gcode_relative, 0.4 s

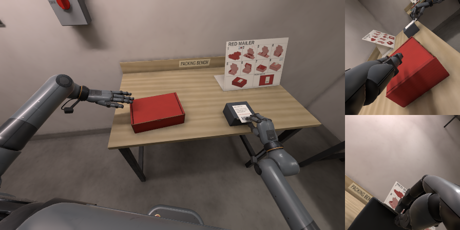R 562 -307 78, 84 21 -50, 49 14 86, 3, tips 17 39 125, 24 57 125, 6 58 125, -13 40 67. L 524 359 102, 16 -15 -97, -43 88 -21, 26, tips 58 -103 74, 33 -143 97, 6 -149 106, -22 -144 97. Base. Head 8 50. Camera 126 11 584, 64 9 -76, 14 -99 0

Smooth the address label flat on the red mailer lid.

T1 G91 G1 X0.0 Y0.0 Z0.0 A0.0 B0.0 C0.0 S0.0
T1 M100 (thumb) 0.8 9.0 -4.5
T1 M100 (index) -0.2 -2.7 -2.3
T1 M100 (middle) 0.0 -7.3 -3.2
T1 M100 (ring) 0.0 0.0 -4.5
T2 G91 G1 X0.0 Y0.0 Z0.0 A0.0 B0.0 C0.0 S26.7
